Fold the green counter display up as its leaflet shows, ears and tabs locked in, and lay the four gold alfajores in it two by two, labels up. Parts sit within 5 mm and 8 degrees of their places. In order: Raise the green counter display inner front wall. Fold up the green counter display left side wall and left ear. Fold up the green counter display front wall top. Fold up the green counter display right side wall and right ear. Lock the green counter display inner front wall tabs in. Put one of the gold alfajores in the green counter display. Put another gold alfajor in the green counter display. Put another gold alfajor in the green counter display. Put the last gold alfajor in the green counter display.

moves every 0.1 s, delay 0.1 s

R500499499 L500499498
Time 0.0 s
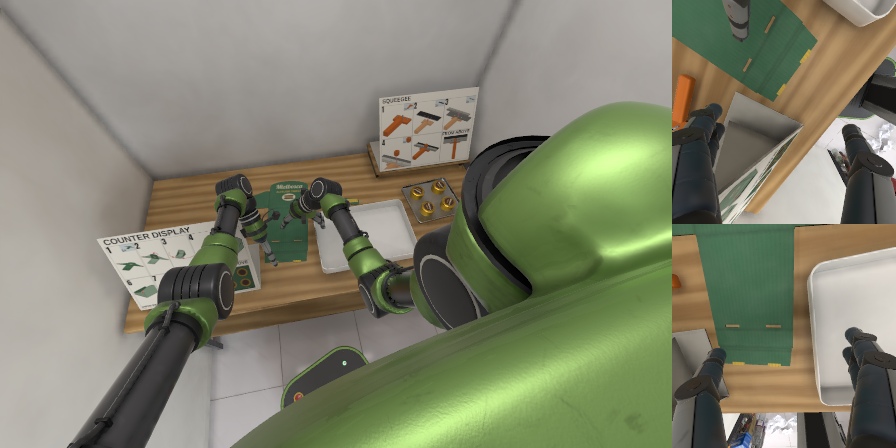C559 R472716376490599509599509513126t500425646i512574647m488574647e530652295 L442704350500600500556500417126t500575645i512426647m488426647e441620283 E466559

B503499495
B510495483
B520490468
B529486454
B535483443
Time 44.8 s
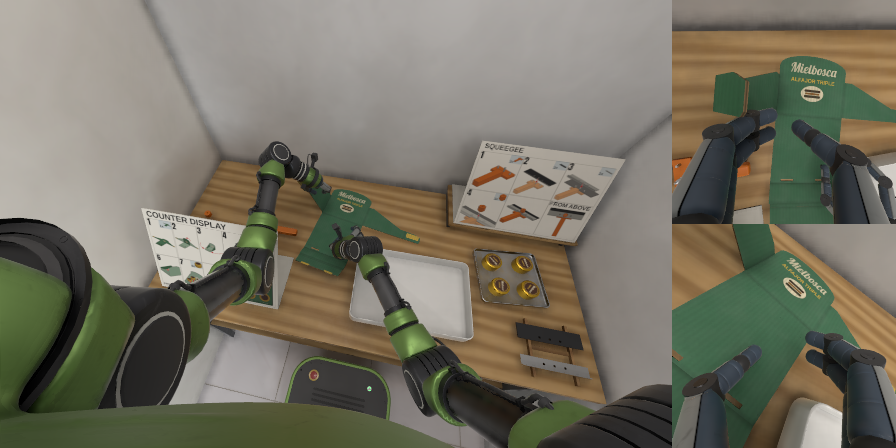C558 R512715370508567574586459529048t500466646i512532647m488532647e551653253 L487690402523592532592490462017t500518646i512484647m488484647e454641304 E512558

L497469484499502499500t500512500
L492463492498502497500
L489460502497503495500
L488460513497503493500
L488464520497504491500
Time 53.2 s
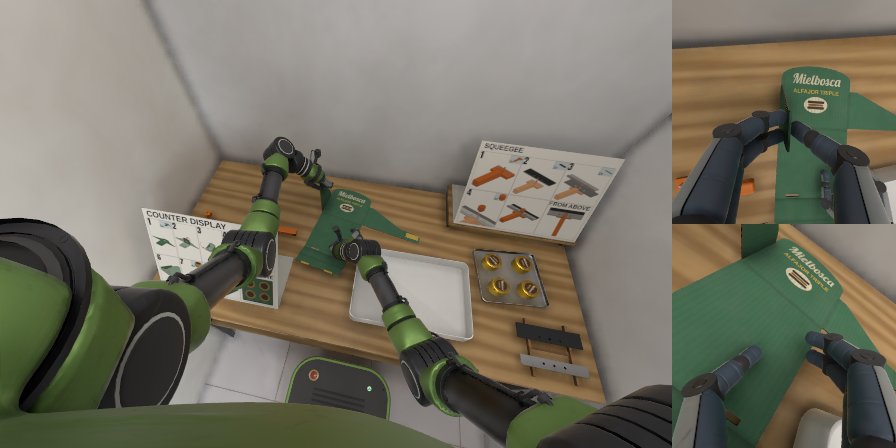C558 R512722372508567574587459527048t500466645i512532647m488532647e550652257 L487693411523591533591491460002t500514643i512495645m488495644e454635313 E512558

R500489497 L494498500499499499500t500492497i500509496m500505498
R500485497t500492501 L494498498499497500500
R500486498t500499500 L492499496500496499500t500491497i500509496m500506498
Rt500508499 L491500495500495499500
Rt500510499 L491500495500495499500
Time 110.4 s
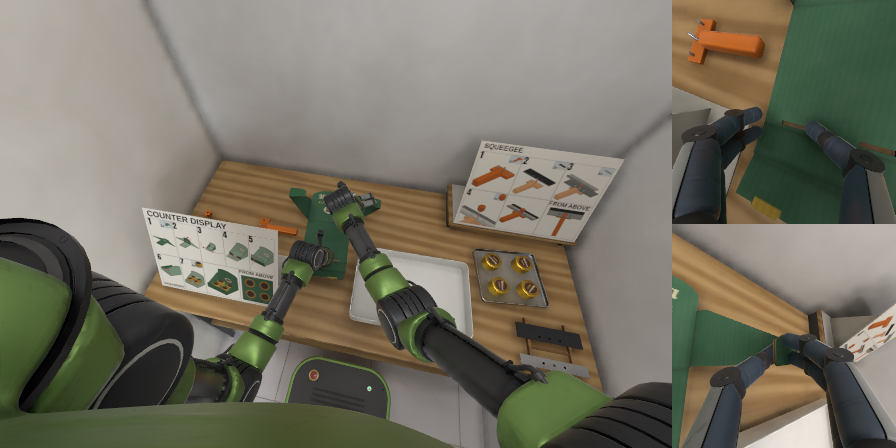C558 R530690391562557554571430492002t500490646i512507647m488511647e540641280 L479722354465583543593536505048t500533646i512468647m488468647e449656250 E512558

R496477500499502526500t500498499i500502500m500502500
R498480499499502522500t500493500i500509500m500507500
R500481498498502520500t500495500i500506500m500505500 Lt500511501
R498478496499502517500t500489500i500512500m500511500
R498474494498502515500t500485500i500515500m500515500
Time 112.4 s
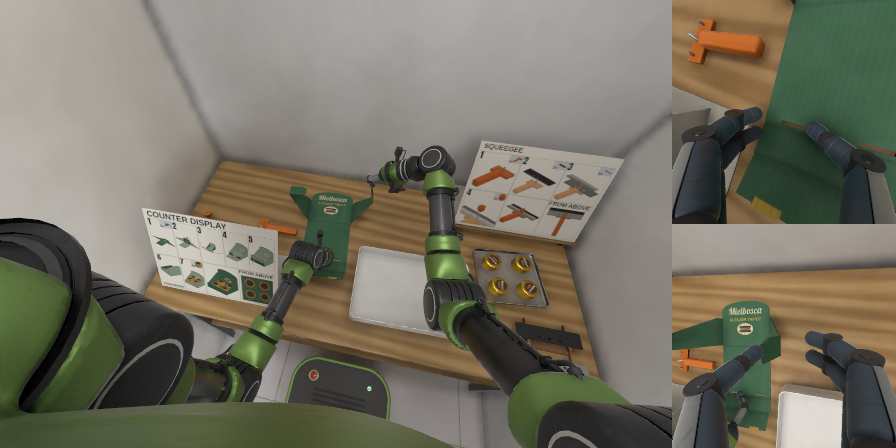C558 R543674394484590541598519497048t500467645i512532647m488532647e563639285 L479722354465583543593536505048t500533645i512468647m488468647e449656250 E512558

R515525498505498504500
R502523499
R490514501502499502500
R479505503501498504500
R470499504501497506500
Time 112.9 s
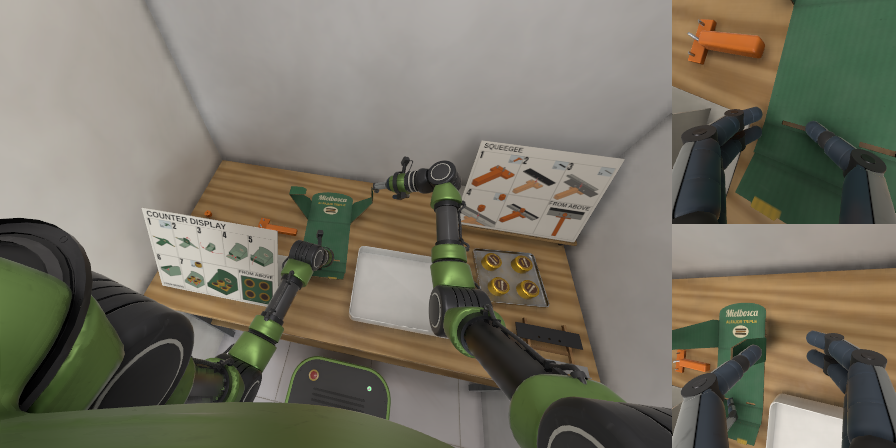C558 R543681394478587545597524501049t500466645i512533647m488533647e564641283 L479722354465583543593536505048t500533645i512468647m488468647e449656250 E512558

R463495505501496508500
R457493506501495510500
R455496506501494511500
R455499506502494512500
R456503506502494513500
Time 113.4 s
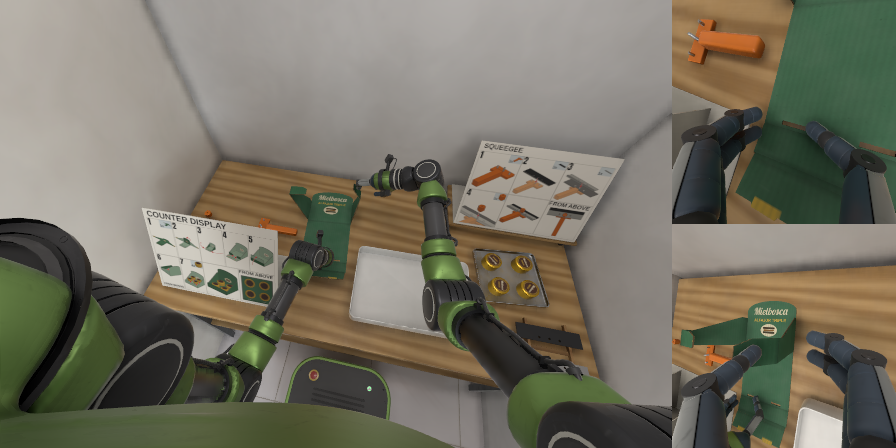C558 R526680396464582544593537508049t500466645i512533647m488533647e560638287 L479722354465583543593536505048t500533645i512468647m488468647e449656250 E512558

R457507506502494513500
R458511506501495510500
R459514506501497507500t500499500i500501500m500501500
R458517504500499502500
R459519503500502498500 Lt500512502
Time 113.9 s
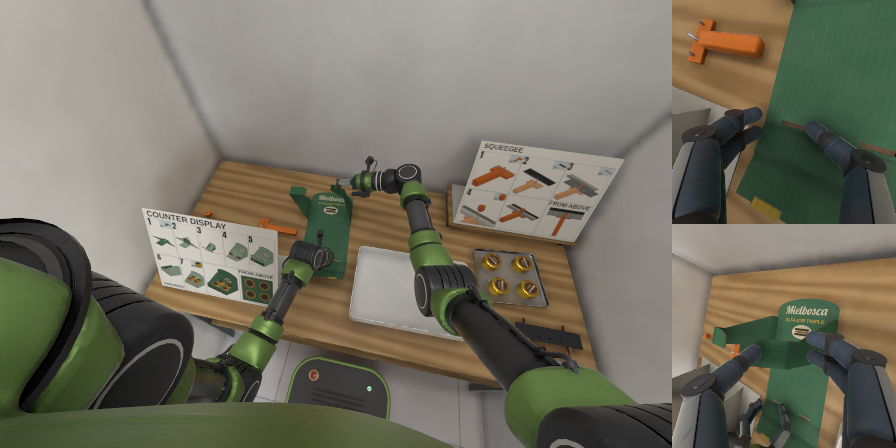C558 R510684399451576543587548514050t500466645i512533647m488533647e557634292 L479722354465583543593536505048t500533645i512468647m488468647e449656250 E512558

R464518502499504493500
R470516500499505489500
R476513498498508484500
R481511498498510480500
R486511498498511477500 Lt500512501
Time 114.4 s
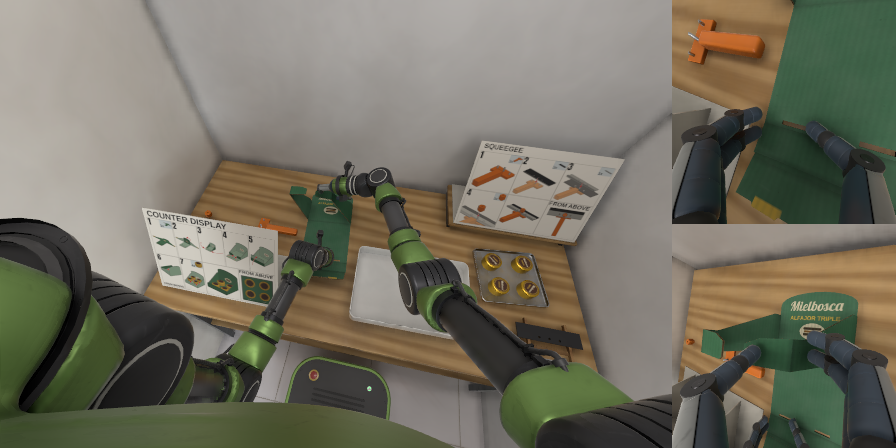C558 R497691399465583544593536507051t500465645i512533647m488533647e549632294 L479722354465583543593536505048t500533646i512468647m488468647e449656250 E512558

R491511498498511477500t500501500i500499500m500499500
R498509497499510480500t500504499i500497499m500497499
R505506497499509484500t500508499i500494499m500494499
R513502496499506488500t500512497i500490498m500491498
R519500496499504492500t500511498i500491499m500491499
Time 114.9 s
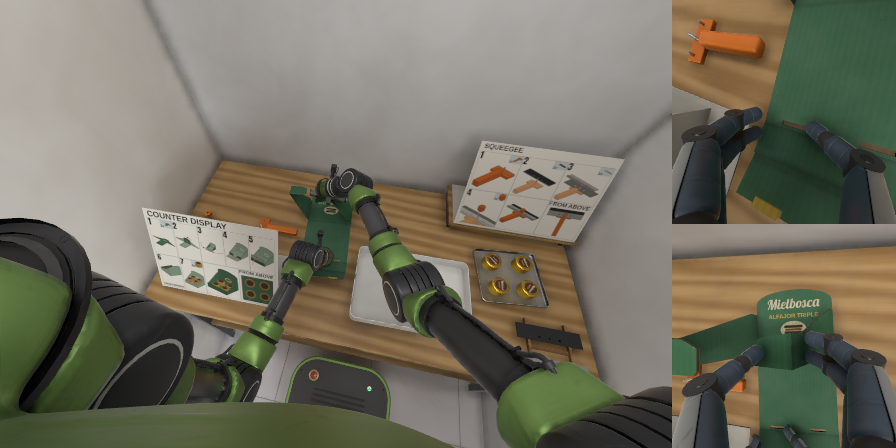C558 R496695399496590544599508493042t500470645i512530646m488530646e541633291 L479722354465583543593536505048t500533646i512468647m488468647e449656250 E512558

R523499496499503494500t500503500i500497500m500497500
R524498497500502496500t500501501i500498501m500498501
R523498497t500501501i500498501m500498501
R522499496m500497500
R522500497500500501500t500503500i500497500m500497500
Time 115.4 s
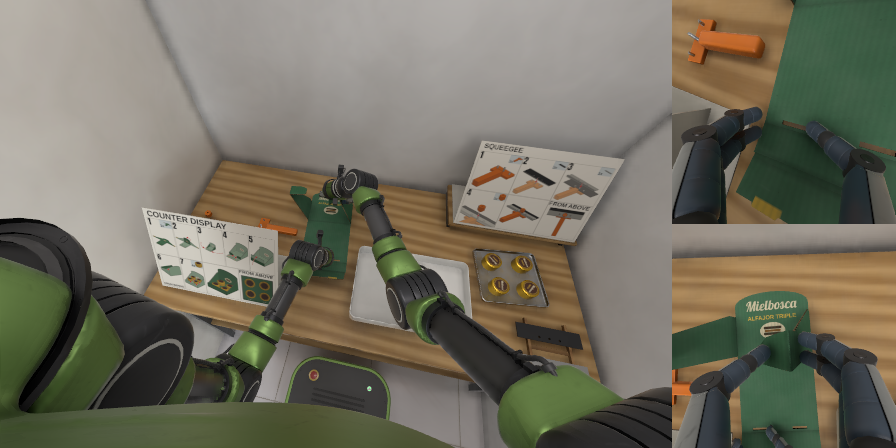C558 R504695397504590544599501489029t500477644i512523646m488524646e543635289 L479722354465583543593536505048t500533646i512468647m488468647e449656250 E512558

R522501497500499503500t500503500i500497500m500497500
R522503497500498504500t500503500m500497500
R522502498501498504500t500503500i500497500m500497500
R521503498501498505500t500503499i500497499m500496499
R522503498500498505500t500504499i500496499m500496499
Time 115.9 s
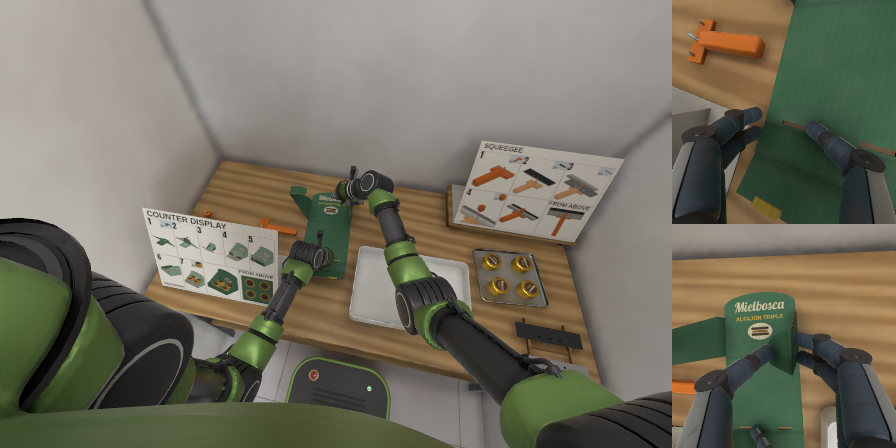C558 R514695396498590544599506491021t500481644i512519646m488519646e549639286 L479722354465583543593536505048t500533646i512468647m488468647e449656250 E512558

R521503498500497506500t500504499m500496499
R520503498501497506500
R515502498i500497500m500498500 Lt500511500
Rt500502500m500498500
hold
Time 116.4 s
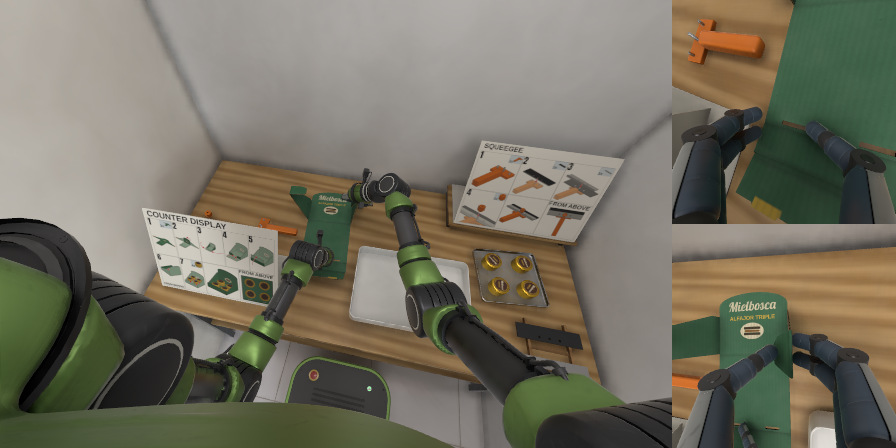C558 R521696396491589545599513495014t500485643i512516645m488515645e552640284 L479722354465583543593536505048t500533645i512468647m488468647e449656250 E512558

Rt500502500i500498499m500498500
Rt500502500i500497499m500498500
Rt500503500m500498500 Lt500511502
Ri500497500m500498500
R500500500t500503499i500497500m500498500
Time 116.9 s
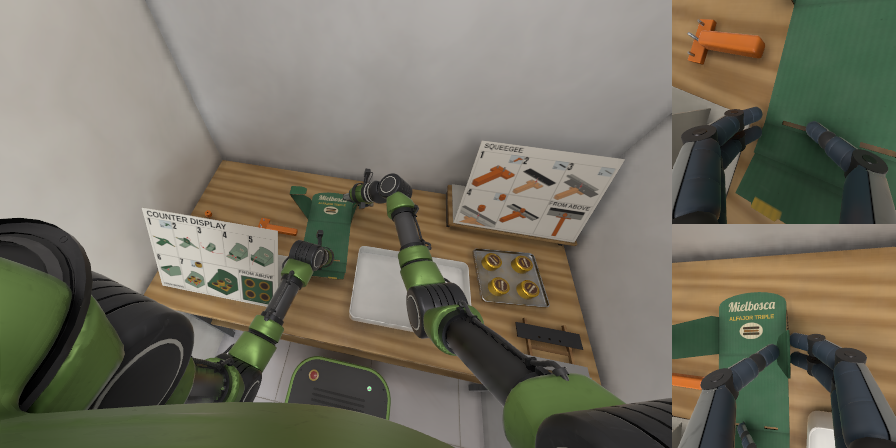C558 R521696395491589545599513495009t500487644i512514645m488513645e553640284 L479723354465583543593536506048t500533645i512468647m488468647e449656250 E512558

Rt500503499i500496500m500497500
Rt500504499i500496499
Rm500498499
Rt500501500i500499500m500499500
Rt500499500i500501500m500501500
Rt500497500i500503500m500503500 Lt500511502
Rt500496500i500504500m500504500
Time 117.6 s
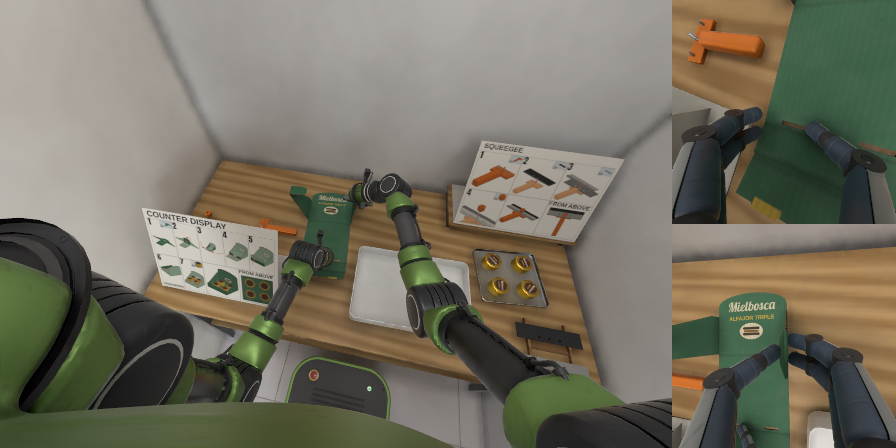C558 R521696396491589545599513495007t500488644i512512646m488511645e553640284 L479722354465583543593536506048t500533645i512468647m488468647e449656250 E512558

Rt500496500i500504500m500504500
hold
hold
hold
hold
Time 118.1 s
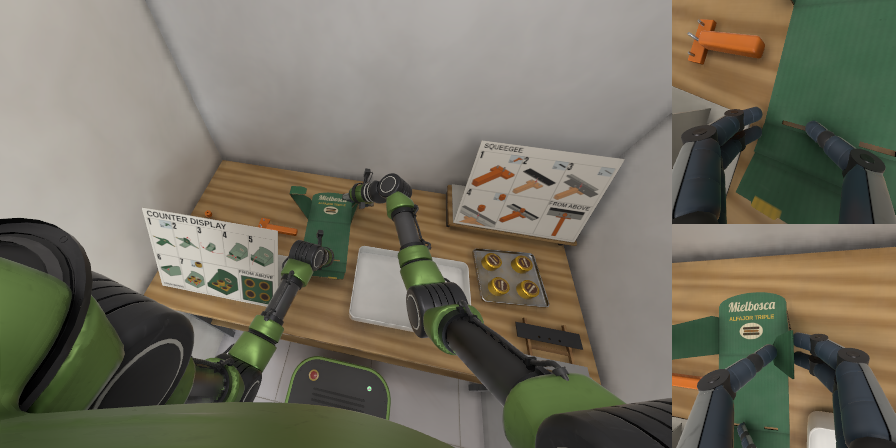C558 R521696396491589545599513495016t500484644i512517646m488516645e553640284 L479722354465583543593536505048t500533646i512468647m488468647e449656250 E512558

Rt500499500i500501500m500501500
R503497498500499501500t500490501i500509501m500510501
R506494497500498503500t500489502i500510501m500511501
R509491496500498503500t500490502m500510501
R510488496500498503500t500497501i500502500m500503501
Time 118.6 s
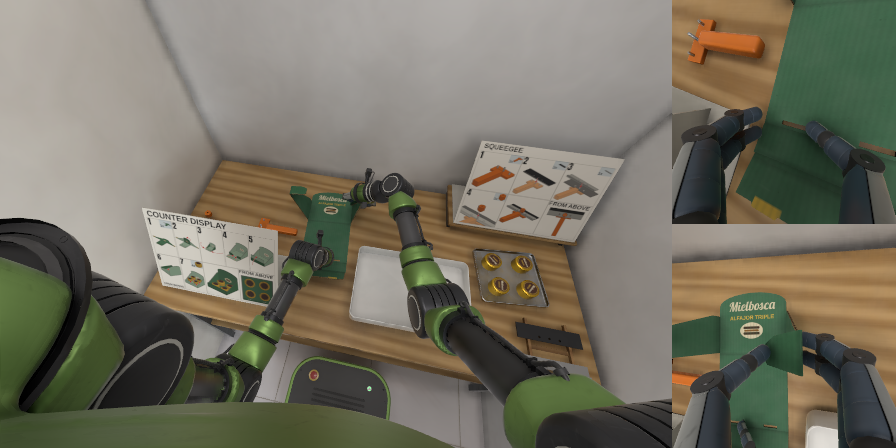C558 R522695395489589545599515496032t500475645i512524646m488524646e554640284 L479722354465583543593536505048t500533646i512468647m488468647e449656250 E512558

R510483497t500493500i500506500m500507500
R510476497i500506500 Lt500512501
R510471497m500505500
R511469497500500499500
R517473497502496494500
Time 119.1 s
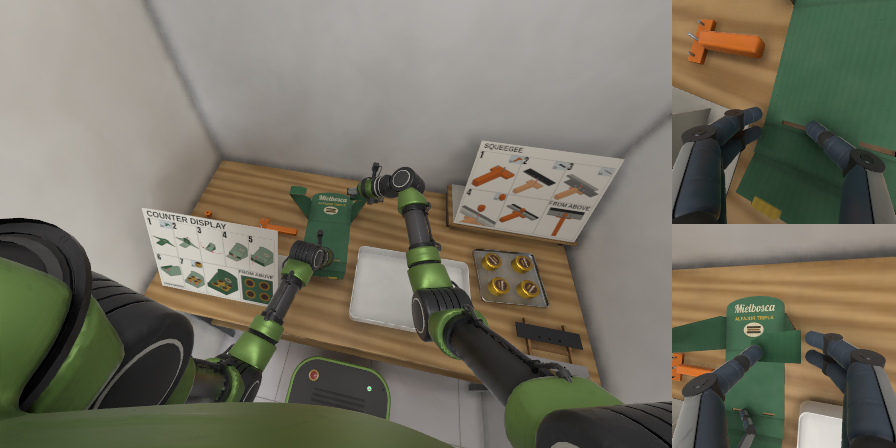C558 R526687394486588545599517497047t500467645i512531647m488531646e556641282 L479722354465583543593536505048t500533646i512468647m488468647e449656250 E512558

R525478497504491487500
R536486496507484479500
R544491496510478473500
R544499497513474470500
R537506498515471471500
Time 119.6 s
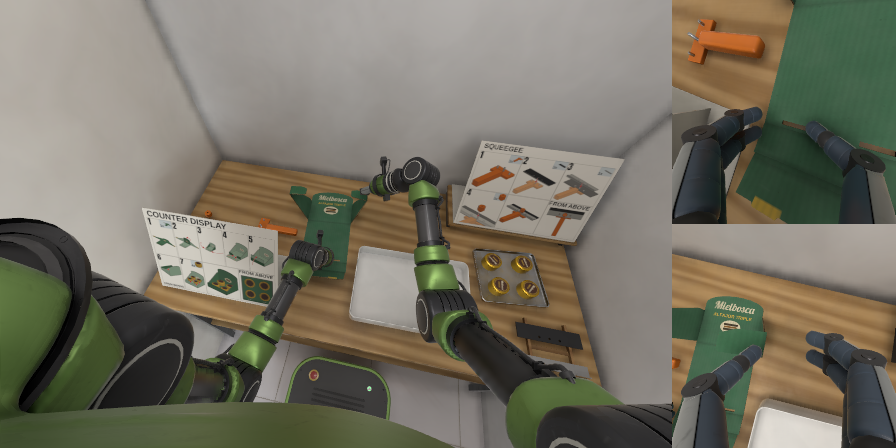C558 R541679393500584554597487520048t500467645i512532647m488532647e559642281 L479722354465583543593536505048t500533646i512468647m488468647e449656250 E512558

R522516500518468475500
R507524502520466480500
R497530504521464484500
R492531506522464486500 Lt500512500
R491529505520468488500
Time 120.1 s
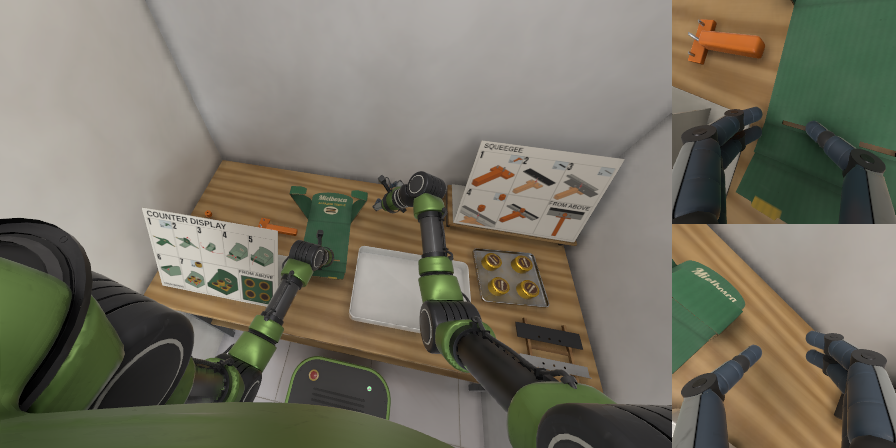C558 R545687394494568573573454550048t500467645i512532647m488532647e560645277 L479722354465583543593536505048t500533646i512468647m488468647e449656250 E512558

R492523504516474490500
R495515502511482493500
hold
Lt500511502
hold
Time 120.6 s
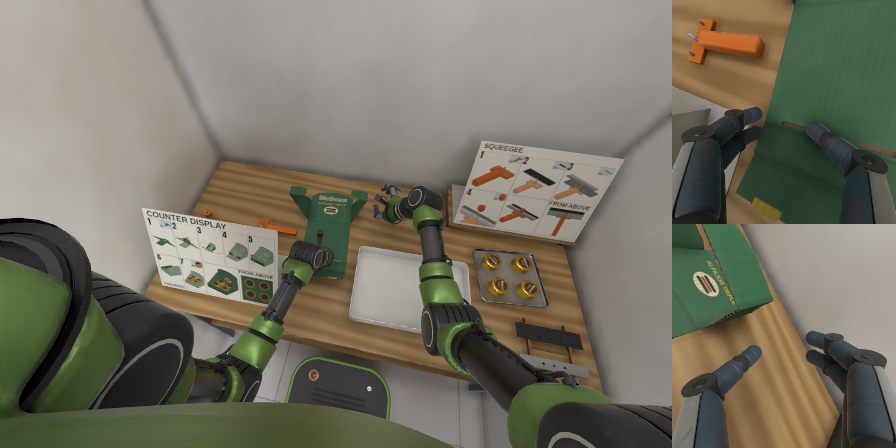C558 R543695396478556580551436558048t500467645i512532647m488532647e560645276 L479723354465583543593536506048t500533645i512468647m488468647e449656250 E512558

hold
R489496501500499500500
R478493502501497500500
R466492504
R460494504501497500500
R456499504501498500500
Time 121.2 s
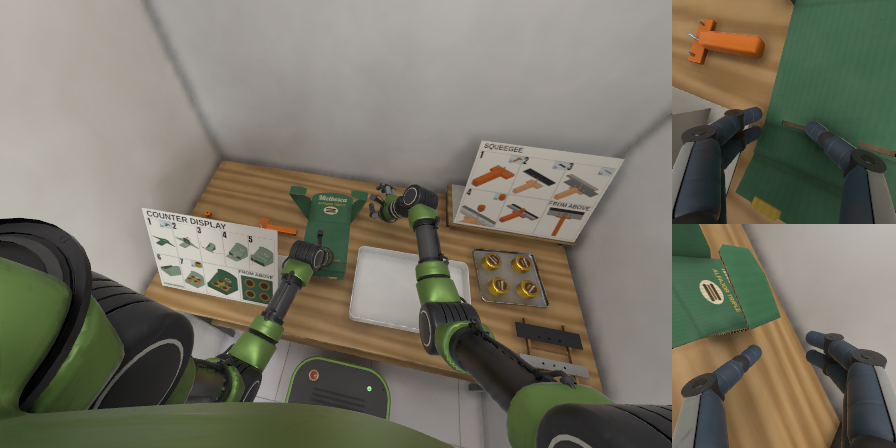C558 R535693397476555580549436559048t500467645i512532647m488532647e558645277 L479722354465583543593536506048t500533645i512468647m488468647e449656250 E512558

R455505504
R455511504502500498500
R457517504502501498500
R460522503503502497500
R463527501504503497500
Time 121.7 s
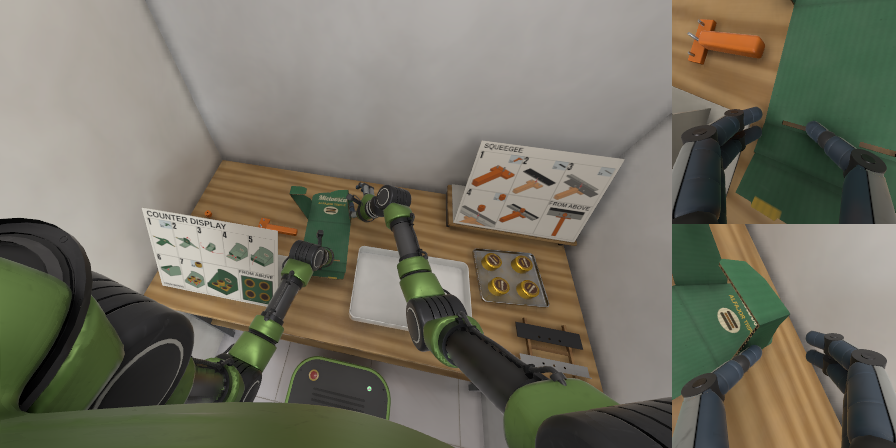C558 R517696399477554581547434558048t500467645i512532647m488532647e551643280 L479722354465583543593536506048t500533645i512468647m488468647e449656250 E512558

R468530500506503498500
R474530499507503499500
R482526499506503499500
R487522498 Lt500511502
R492518499503502500500
